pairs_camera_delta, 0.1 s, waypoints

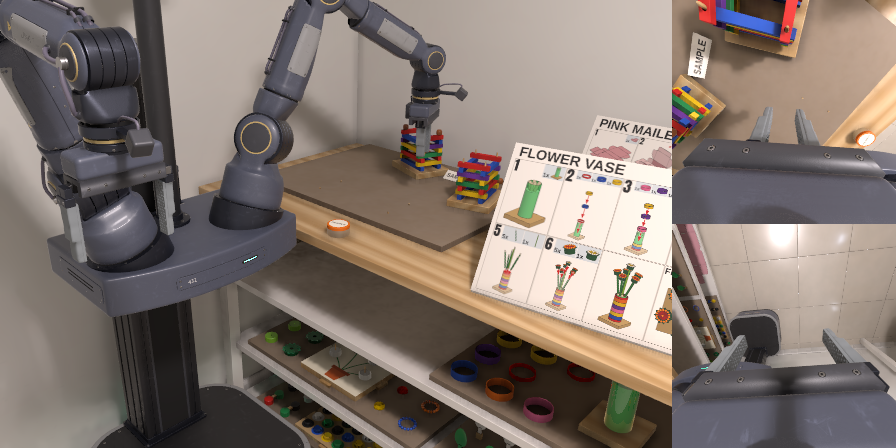R -270 17 818, -1 92 39, -71 27 -65, 110. L 218 -187 1601, 1 92 40, -39 37 -84, 32. Base. Camera 1426, 0 -92 -39

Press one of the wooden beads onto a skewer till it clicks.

R: position x=+0 y=+0 z=+0 rotation rx=+0.0 ry=+0.0 rz=-0.1 | L: position x=-51 y=-2 z=+23 rotation rx=-0.3 ry=-2.9 rz=-0.8 | base forward=+0 left=+0 turn_left=+0.0
